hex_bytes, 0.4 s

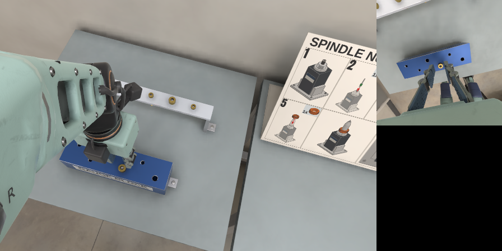R -108 588 186, 0 100 0, 97 0 -26, 30. Base. Camera 703, 6 91 41, 100 -7 0

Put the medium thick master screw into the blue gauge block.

C126F970B800800800C90800800800
